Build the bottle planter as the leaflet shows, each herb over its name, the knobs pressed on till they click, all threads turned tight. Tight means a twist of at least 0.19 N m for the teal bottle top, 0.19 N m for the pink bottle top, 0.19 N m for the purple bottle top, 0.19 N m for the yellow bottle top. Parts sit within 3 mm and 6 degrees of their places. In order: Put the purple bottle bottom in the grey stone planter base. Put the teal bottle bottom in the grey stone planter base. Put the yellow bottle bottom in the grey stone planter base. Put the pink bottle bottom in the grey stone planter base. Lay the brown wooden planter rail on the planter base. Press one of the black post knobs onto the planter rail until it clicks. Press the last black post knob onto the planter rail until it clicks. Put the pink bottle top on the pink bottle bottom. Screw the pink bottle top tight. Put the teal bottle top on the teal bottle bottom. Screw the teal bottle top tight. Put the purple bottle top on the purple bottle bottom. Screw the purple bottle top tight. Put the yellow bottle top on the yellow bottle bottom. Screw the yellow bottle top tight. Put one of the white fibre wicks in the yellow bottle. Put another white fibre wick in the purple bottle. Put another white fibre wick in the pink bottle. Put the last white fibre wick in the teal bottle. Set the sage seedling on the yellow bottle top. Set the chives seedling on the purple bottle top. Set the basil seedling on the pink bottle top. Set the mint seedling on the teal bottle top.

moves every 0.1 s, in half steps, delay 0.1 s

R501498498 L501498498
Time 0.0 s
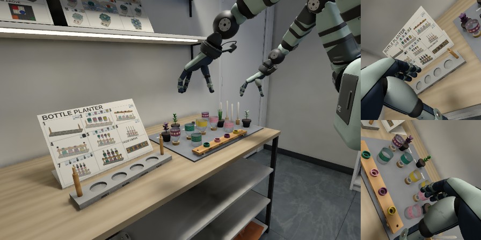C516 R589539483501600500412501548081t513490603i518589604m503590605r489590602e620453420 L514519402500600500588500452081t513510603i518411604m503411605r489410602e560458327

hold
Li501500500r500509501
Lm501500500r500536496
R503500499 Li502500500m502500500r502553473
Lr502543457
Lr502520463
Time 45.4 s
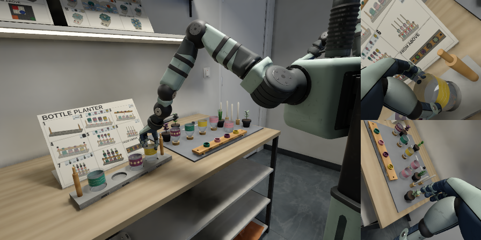C516 R654521496500600500409500540081t513490603i518589604m503590605r489590602e660447434 L464583437501600498585498447047t513490605i520431605m505430605r492464547e518474421

L501508498
L501508498
L501508498
L503508499
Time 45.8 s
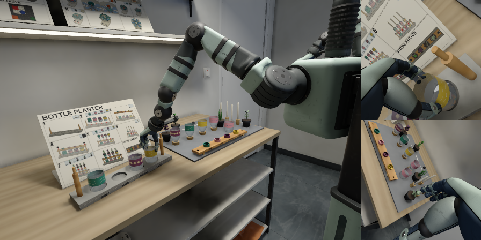C516 R654521496500600500409500540081t513490603i518589604m503590605r489590602e660447434 L464585437501600497585498447047t513490605i520431605m505430605r492464547e518476422

L503506499
L503506499
L501506498t502486498
L502504497
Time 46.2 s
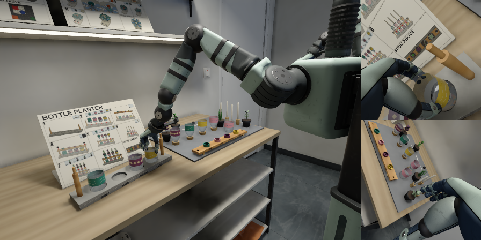C516 R654521496500600500409500540081t513490603i518589604m503590605r489590602e660447434 L464587438501600498585498447047t513491605i520431605m505431605r492464547e517477422

L502498497
hold
hold
L503498499
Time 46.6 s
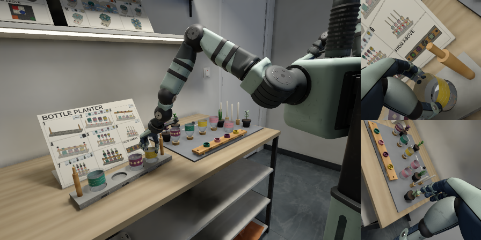C516 R654521496500600500409500540081t513490603i518589604m503590605r489590602e660447434 L464587437501600498585498447047t514491604i520431605m505431605r492464547e517477422

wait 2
L502498497t500493499i500503500m500504499
Lt500499500i500500501m500501500
L501496498t500501500i500499500m500499500
hold
Lt500501500i500499499m500499500
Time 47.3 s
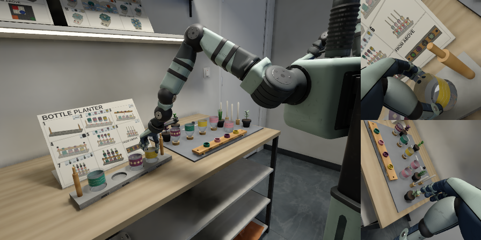C516 R654521496500600500409500540081t513490603i518589604m503590605r489590602e660447434 L464587437501600497585498447051t514493604i520429605m505429605r492464547e517477422

Li500499500m500499500
Lt500504500i500495500m500495500
Lt499508500i500492500m500492500r500501504
Lt499509500i500492500m500492500r500502505
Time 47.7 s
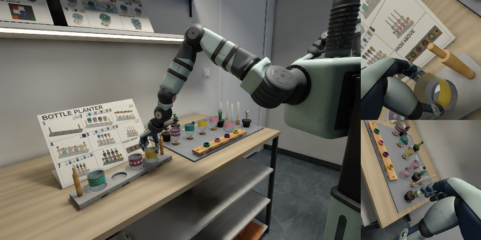C516 R654521496500600500409500540081t513490603i518589604m503590605r489590602e660447434 L464586437501600497585498447057t514495604i520426605m505426605r492464547e517477422

Lt499505500r500502506
L504498501r500501504
Lr500500503
Lr500500502
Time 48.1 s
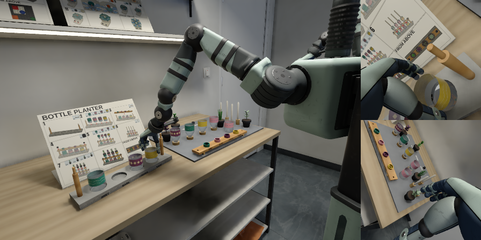C516 R654521496500600500409500540081t513490603i518589604m503590605r489590602e660447434 L464586438501600498585498447070t513502604i520419605m505420605r492466554e517477422

hold
hold
L504460498t500503500i500497500m500497500
L507426500500502500500
L518412510502508501500
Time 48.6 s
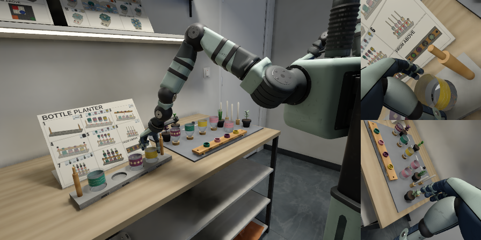C516 R653521496500600500409500540081t513490603i518589604m503590605r489590602e660447434 L464584438501600497585498447071t513503604i520418605m505419605r492466555e518475422

L531418519500514500500
L551434532500516500500
L568448546500516500500
L583462556500516500500
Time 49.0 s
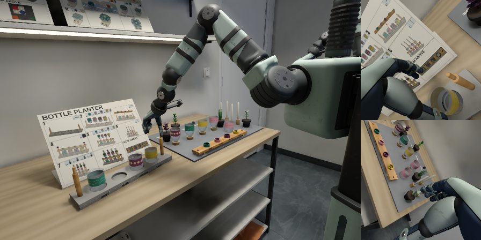C516 R654521496500600500409500540081t513490603i518589604m503590605r489590602e660447434 L470567442500600498580499440076t512505604i520416605m505417605r492466555e530463419

L589476558500516500500
L593490559501518498500
L591498558501518498500
L591502558501518498500
